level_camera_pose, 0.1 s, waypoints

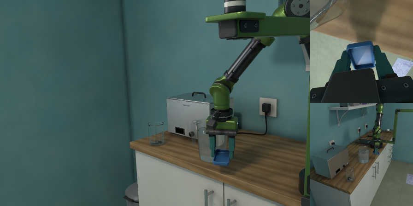R 204 355 913, 2 100 8, 93 1 -37, 49. Camera 427, -1 19 98, 100 5 0
R551589478502600508593501463049

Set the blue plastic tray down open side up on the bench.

R563590477498600497589500455039
